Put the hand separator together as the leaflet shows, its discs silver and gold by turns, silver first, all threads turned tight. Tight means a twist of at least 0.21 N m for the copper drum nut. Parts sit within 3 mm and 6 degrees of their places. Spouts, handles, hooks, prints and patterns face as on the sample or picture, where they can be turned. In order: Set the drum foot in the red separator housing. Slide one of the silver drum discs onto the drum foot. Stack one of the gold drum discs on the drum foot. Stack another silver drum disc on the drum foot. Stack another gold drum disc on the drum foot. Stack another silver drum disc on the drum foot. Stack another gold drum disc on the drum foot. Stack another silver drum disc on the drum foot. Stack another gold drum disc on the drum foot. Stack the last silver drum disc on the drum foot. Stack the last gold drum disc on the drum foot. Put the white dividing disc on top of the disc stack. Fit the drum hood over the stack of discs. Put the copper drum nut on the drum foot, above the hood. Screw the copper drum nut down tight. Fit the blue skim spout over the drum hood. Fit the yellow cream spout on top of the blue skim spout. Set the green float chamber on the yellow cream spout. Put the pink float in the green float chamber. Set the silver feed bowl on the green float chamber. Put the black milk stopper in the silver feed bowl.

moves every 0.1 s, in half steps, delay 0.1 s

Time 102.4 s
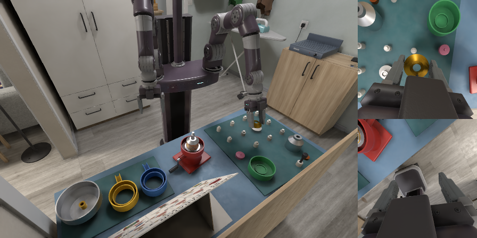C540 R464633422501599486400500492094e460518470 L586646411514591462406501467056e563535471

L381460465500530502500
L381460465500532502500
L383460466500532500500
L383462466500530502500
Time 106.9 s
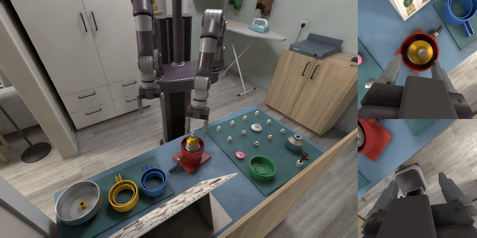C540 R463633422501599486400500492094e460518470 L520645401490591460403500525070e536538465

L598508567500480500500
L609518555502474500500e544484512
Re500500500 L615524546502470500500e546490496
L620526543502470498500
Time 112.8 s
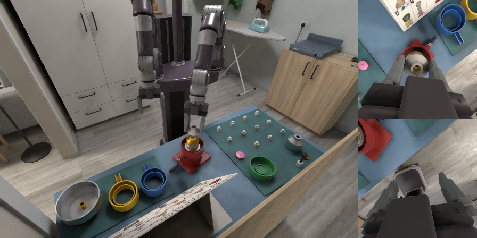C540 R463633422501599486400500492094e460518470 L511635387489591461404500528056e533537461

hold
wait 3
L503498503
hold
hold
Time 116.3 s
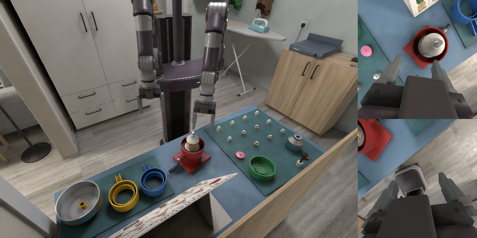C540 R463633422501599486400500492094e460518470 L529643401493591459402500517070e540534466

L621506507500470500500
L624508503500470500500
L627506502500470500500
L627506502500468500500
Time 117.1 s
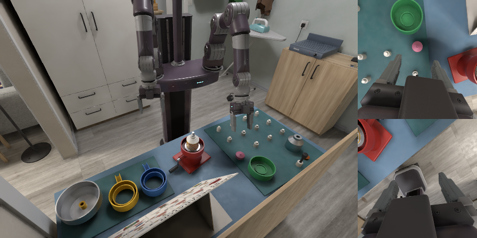C540 R464633422501599486400500492094e460518470 L579646402511591459404500473070e561536464

L628506506498472498500
L628504506498472498500
L628504506498472500500
L626504505498474500500
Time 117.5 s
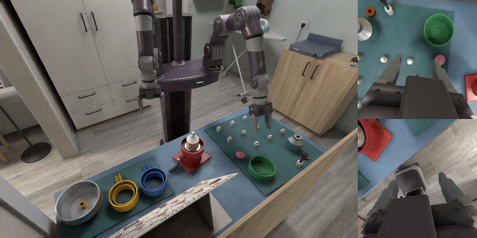C540 R464633422501599486400500492094e460518470 L604648403519590462411499455070e572540463

L624506505498476498500
L623506507498476498500
L621506507500478498500
L621504507500478498500
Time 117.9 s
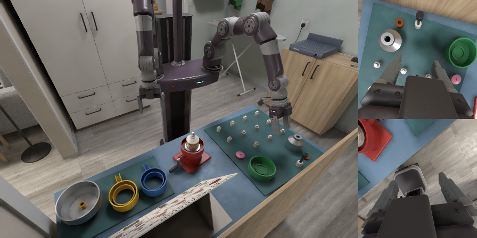C540 R464633422501599486400500492094e460518470 L625649403524590464418500443070e584546463

L611514506498480498500
L593530506498484498500
L565538504498490498500
L534534502
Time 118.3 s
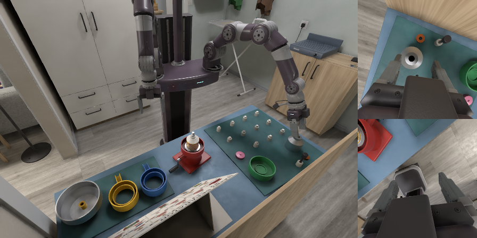C540 R464633422501599486400500492094e460518470 L644655404528590467424499435070e594556462

L512522501
L503510503500498498500
hold
hold
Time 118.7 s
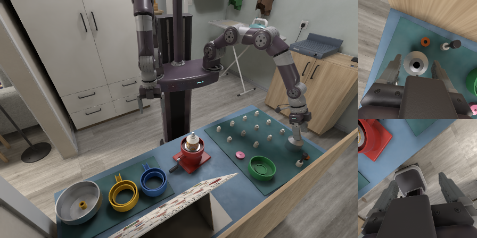C540 R464633422501599486400500492094e460518470 L646658404529590467425500434070e595559461

hold
hold
L498498502
L496498501
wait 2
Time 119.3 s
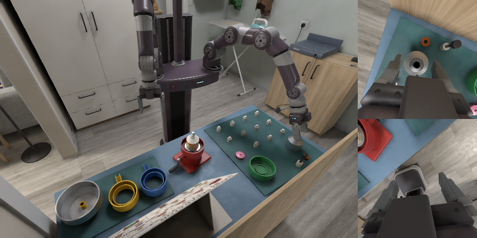C540 R464633422501599486400500492094e460518470 L645658404529590467425500434070e595559461

hold
L498512502500500500524
L498532502
L498556502
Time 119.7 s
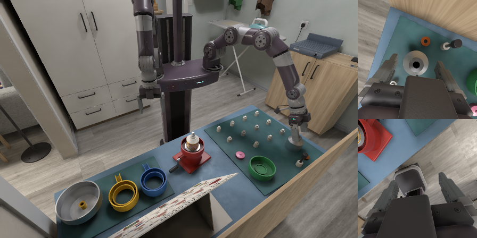C540 R464633422501599486400500492094e460518470 L645661404529590468425500434094e595561460

L500568500
L500562502
L500542502
L498520502
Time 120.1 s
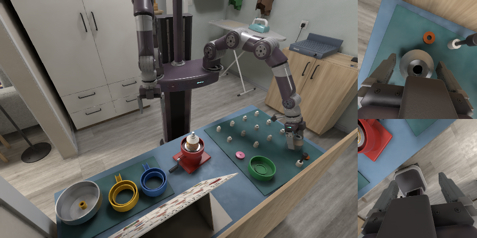C540 R464633422501599486400500492094e460518470 L645674404529590468425500434094e597570458

hold
hold
hold
L500498502500502500473
hold
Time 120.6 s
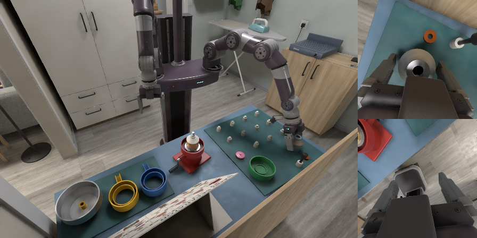C540 R464633422501599486400500492094e460518470 L645675404529590467425500434089e597571458

hold
hold
L500492502
L500480502
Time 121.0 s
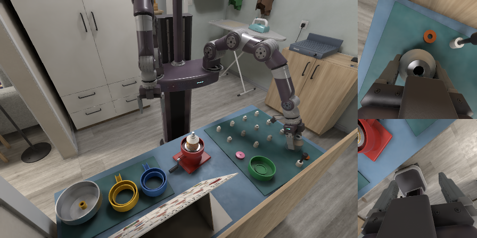C540 R464633422501599486400500492094e460518470 L645675404529590467425500434072e598571458

L486462499
L458448497500506500500
L430442493500512500500
L406450489500516500500
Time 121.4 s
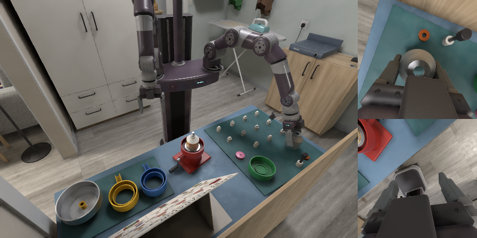C540 R464633422501599486400500492094e460518470 L638666403528590466422500437072e593562459

L392456486500520500500
L387460485500522500500
L384460487500522502500
L384462487500522502500
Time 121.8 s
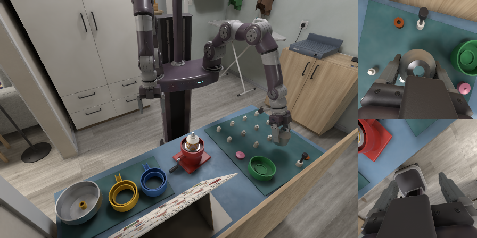C540 R464633422501599486400500492094e460518470 L613656400522590462413500451072e581550459

L384460487500524500500
L384460487502524500500
L384460487502524500500
L382462486500526502500
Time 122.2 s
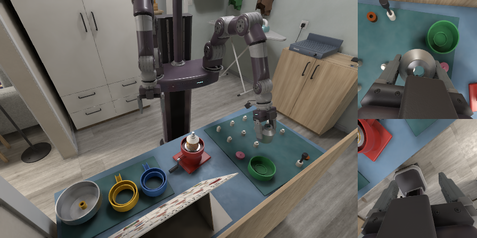C540 R464633422501599486400500492094e460518470 L591649397516590459406501466072e569542461

L382462486500526502500
L382460486500528502500
L382458486500528500500
L382460488500528500500
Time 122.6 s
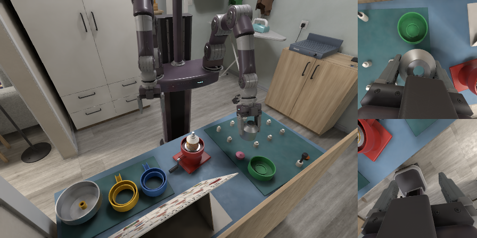C540 R464633422501599486400500492094e460518470 L568641394508590457401501484072e558536463

L384460488500526500500
L383460490500528502500
L383460490500528502500
L383460490500528502500
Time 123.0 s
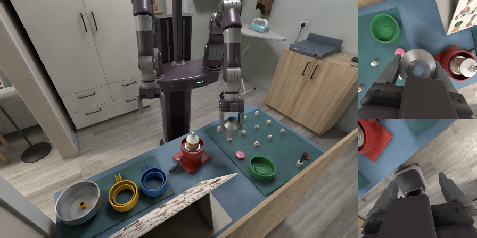C540 R463633422501599486400500492094e460518470 L545633392499590456400501503072e548532466

L384462488500526500500
L384468488500526500500
L387480491500526502500
L393492491500524502500
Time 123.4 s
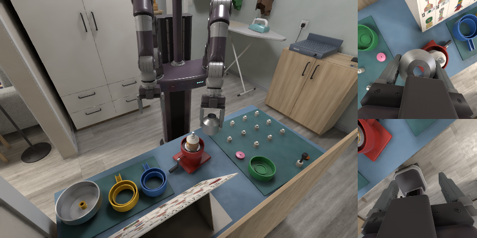C540 R463633422501599486400500492094e460518470 L525628390493590457402501519072e539531467

L413500493500518502500
L440502495500514502500
L467502499
L487500503
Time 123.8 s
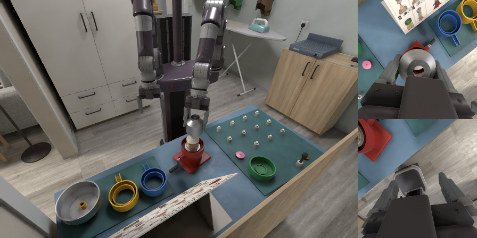C540 R463633422501599486400500492094e460518470 L512629388488590458404500528072e534533464

hold
hold
L502498502
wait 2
L503498503
hold
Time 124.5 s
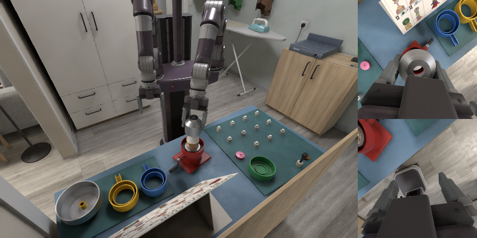C540 R463633422501599486400500492094e460518470 L511629388488590458404500528072e534533464

hold
hold
L500512502
L500530502
L500560500
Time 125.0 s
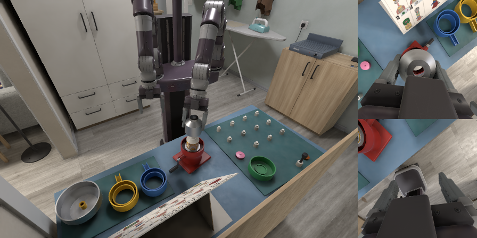C540 R463633422501599486400500492094e460518470 L511632388488590458404500528072e534535463

L500580500
L502586502
L502574502
L501552504
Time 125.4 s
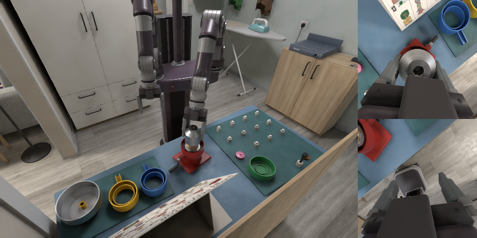C540 R463633422501599486400500492094e460518470 L511649388488590458404500528072e532544456

L501532504
hold
L502504502
hold
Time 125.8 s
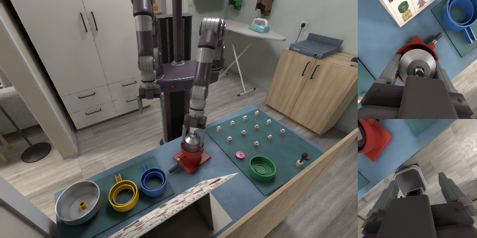C540 R463633422501599486400500492094e460518470 L511653388488590458404500528072e531547455

hold
L502500502500500500522
hold
hold
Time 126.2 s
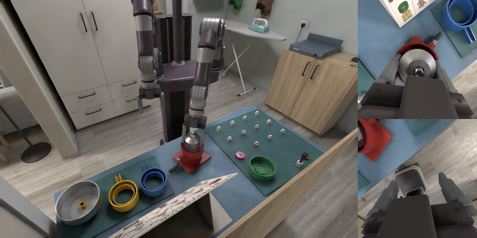C540 R463633422501599486400500492094e460518470 L511654388487590458404500528094e531547455

hold
L502494502
L501484506
L502468509
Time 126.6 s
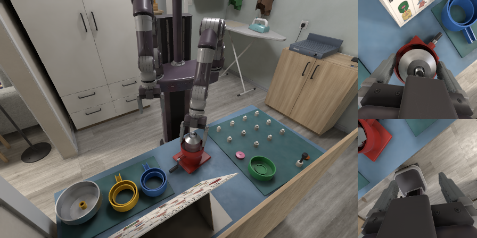C540 R463633422501599486400500492094e460518470 L511652389487590458404500528094e531547455

L504440517
L511412523
L525398526500498500500
L544400524500492500500
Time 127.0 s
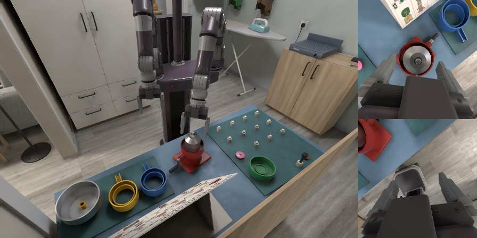C540 R463633422501599486400500492094e460518470 L515634393488590457404500528094e534535464

L576428517500484500500
L605462509500476500500
L619494500502472500500
L624514495500470500500
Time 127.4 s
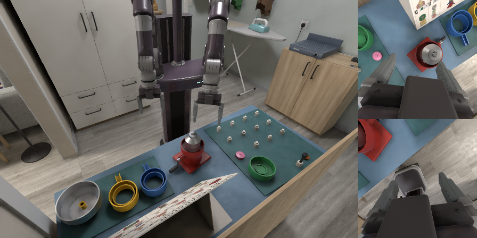C540 R463633422501599486400500492094e460518470 L532627394493589456401499514094e543528470

L625524493500470498500
L625524493500468498500
L626524493498468498500
L626524493498470500500
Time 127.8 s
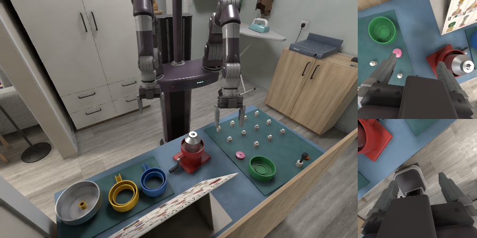C540 R463633422501599486400500492094e460518470 L560633392504589455401500490094e552531467

L626524495498470500500
L626522493498470498500
L626524495498472498500
L626524495498472498500
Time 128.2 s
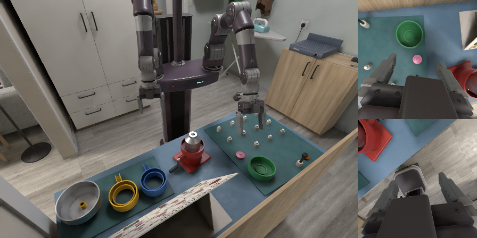C540 R463633422501599486400500492094e460518470 L585638390513589457404499471094e562536462

L626524495498474498500
L626524495498474498500
L626524497498474498500
L626522495498476498500
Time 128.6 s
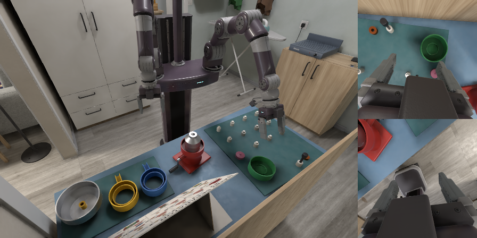C540 R464633422501599486400500492094e460518470 L607643389520589459410500456094e574544459

L624524497500478498500
L624524495498478498500
L622526496498478498500
L617532497498480498500
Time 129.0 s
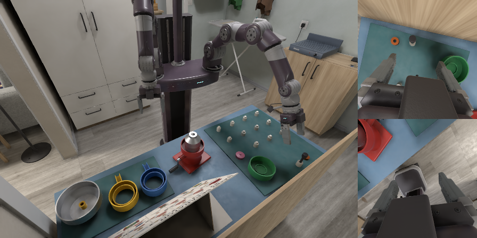C540 R464633422501599486400500492094e460518470 L635649387527589463419500441094e586555456

L607550497498482498500
L595568497498486498500
L568584499498490498500
L543588501498494498500
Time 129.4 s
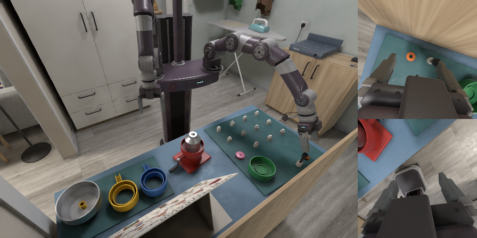C540 R464633422501599486400500492094e460518470 L651659385530588464424499435094e596573454

L519588508
L515600507
L508512492503500503500
hold
